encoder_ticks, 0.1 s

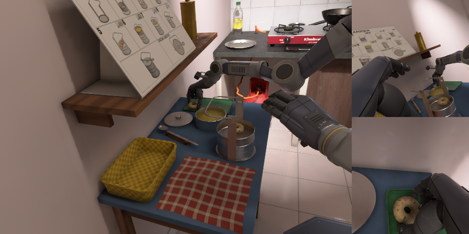R joints -12 54 54 42 -31 -44 8, 717 -266 22, 14 22 -97, 87 -49 2, 32, tips 15 14 124, 15 79 126, 6 44 68, -10 41 60, -21 40 55. L joints 36 1 30 126 103 -115 -36, 295 212 271, 35 -69 -64, -59 37 -72, 96, tips 15 12 123, 21 -106 124, 4 -106 125, -13 -107 122, -28 -104 102. Torso joints 585. Base. Camera 316 755 590, 39 -78 -50, -92 -39 -10
1915,2657,2659,2531,1701,1551,2136,32,15,14,124,15,79,126,6,44,68,-10,41,60,-21,40,55,2463,2055,2393,3476,3222,742,1641,96,15,12,123,21,-106,124,4,-106,125,-13,-107,122,-28,-104,102,585,0,0,2048

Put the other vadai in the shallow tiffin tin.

1897,2658,2657,2581,1711,1510,2123,17,16,19,124,16,75,125,6,44,68,-11,42,60,-21,40,55,2463,2055,2393,3476,3223,742,1641,96,15,12,123,21,-106,124,4,-106,125,-13,-107,122,-28,-104,102,585,0,0,2048
